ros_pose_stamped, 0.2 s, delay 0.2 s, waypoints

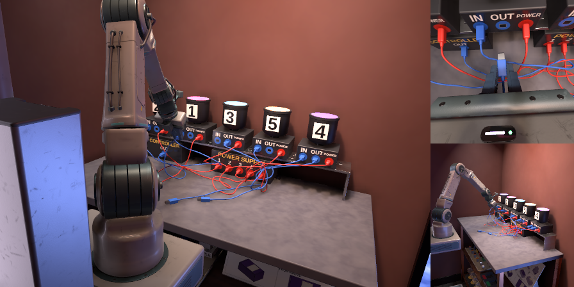R 613 211 158, 57 2 -82, 4 -100 0, 15. Base. Camera -385 -375 502, 88 37 -30, 41 -91 6
pose: {position: {x: 0.6134, y: 0.2108, z: 0.1578}, orientation: {x: -0.954, y: -0.019, z: -0.300, w: 0.005}}
gripper: {position: 0.0147}
base: {forward: 0.0000, left: 0.0000, turn_left: 0.000}

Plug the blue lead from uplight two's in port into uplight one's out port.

pose: {position: {x: 0.6325, y: 0.2077, z: 0.1450}, orientation: {x: -0.953, y: 0.004, z: -0.303, w: -0.005}}
gripper: {position: 0.0000}
base: {forward: -0.0001, left: 0.0000, turn_left: 0.000}
